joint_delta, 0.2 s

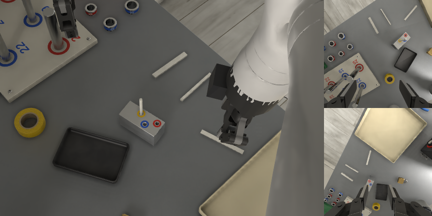R joints -6 15 -30 100 0 63 96, 427 -169 265, 1 15 -99, -88 -46 -8, 43. L joints 1 17 -27 100 7 64 10, 426 176 249, 0 -3 -100, -64 -77 2, 85. Camera 115 -271 855, 39 29 -88, 63 -78 2

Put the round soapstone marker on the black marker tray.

R449524490530416449556498
